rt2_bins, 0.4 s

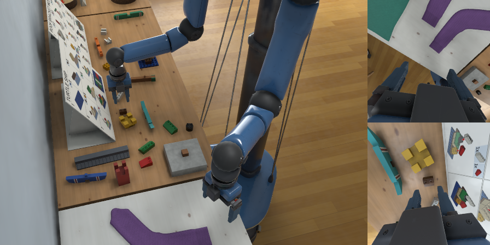R 404 -324 77, 0 0 -100, 90 -43 0, 41. L 528 394 262, 0 0 -100, 0 -100 0, 94. Base. Camera 1017 788 1258, -45 -52 -73, -77 64 2

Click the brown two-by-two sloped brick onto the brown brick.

0 129 129 118 128 128 127 142 128 128 128 128 128 128 0 128 128 128
